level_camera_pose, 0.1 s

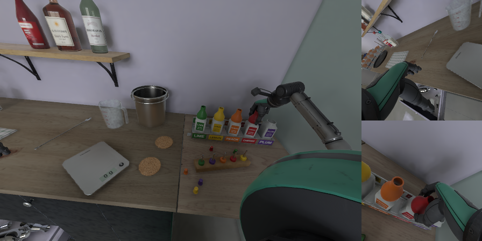R 396 334 545, 0 100 0, 15 0 99, 45, tips 14 17 124, 24 77 125, 7 77 125, -10 41 59, -21 40 54. L -473 321 215, 0 100 0, 58 0 -81, 96, tips 15 12 123, 21 -106 124, 4 -106 125, -13 -107 122, -28 -104 102. Base. Head -36 29. Camera 474, 3 56 83, 100 -6 0
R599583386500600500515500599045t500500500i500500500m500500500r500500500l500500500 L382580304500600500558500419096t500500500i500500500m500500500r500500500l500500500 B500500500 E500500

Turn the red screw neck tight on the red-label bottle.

R599584386500600500556500583030t503520496i499488498m500488497r500501498l500500499
